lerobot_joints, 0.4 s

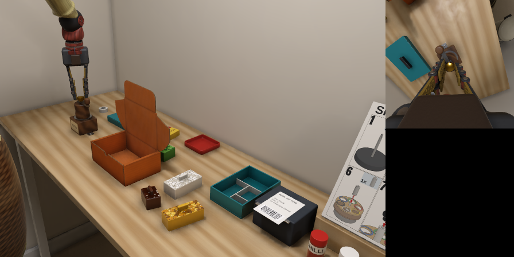R joints -13 32 22 85 0 41 148, 645 147 155, -1 0 -100, -71 71 0, 25. Torso joints 363. Base. Camera -283 -847 625, 80 43 -43, 48 -88 2
{"j1.pos": -13.3, "j2.pos": 32.0, "j3.pos": 22.4, "j4.pos": 84.6, "j5.pos": 0.1, "j6.pos": 41.0, "j7.pos": 148.1, "grip.pos": 19, "t1.pos": 363.4, "forward.pos": 0.0, "left.pos": 0.0, "turn_left.pos": 0.0}

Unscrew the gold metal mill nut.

{"j1.pos": -13.3, "j2.pos": 31.6, "j3.pos": 22.9, "j4.pos": 84.6, "j5.pos": 0.5, "j6.pos": 40.9, "j7.pos": 96.4, "grip.pos": 0, "t1.pos": 363.4, "forward.pos": 0.0, "left.pos": 0.0, "turn_left.pos": 0.0}
